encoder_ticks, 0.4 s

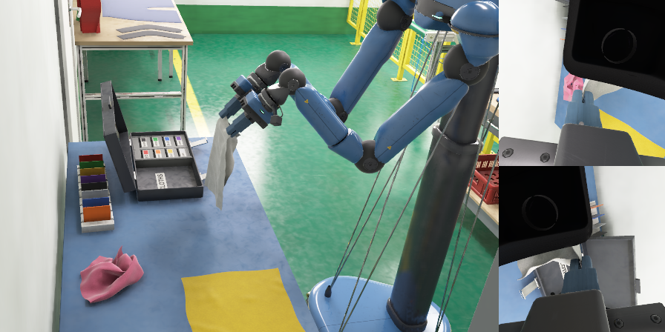R joints -17 25 111 -7 -91 -78, 651 -66 344, 71 9 -70, 71 0 71, 2. L joints -21 26 109 -10 -91 -75, 650 38 344, 70 -9 -70, -71 0 -71, 2. Torso joints 745. Base. Camera 1003 1507 1102, -24 -83 -50, -97 23 8
1852,2337,3309,1967,1009,1161,2,1811,2349,3287,1937,1012,1190,2,745,0,0,2048

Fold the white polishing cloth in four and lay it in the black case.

1849,2335,3316,1965,1004,1162,3,1810,2347,3295,1937,1008,1189,3,745,35,-9,2048
